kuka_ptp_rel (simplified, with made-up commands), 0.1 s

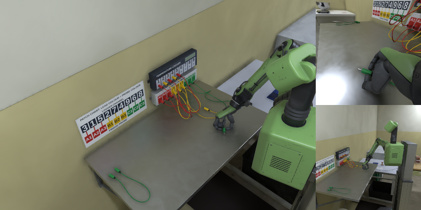R joints -52 104 115 15 99, 343 -268 -4, -22 42 -88, 88 47 0, 8, tips 18 30 106, 18 63 107, 6 43 74, -10 40 66. Torso joints 717. Base. Camera 46 694 1030, 45 -62 -65, -85 -53 -8

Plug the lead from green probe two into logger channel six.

PTP_REL {A1 0.00, A2 -0.06, A3 -0.05, A4 0.07, A5 -0.05}
GRIP(2.4)
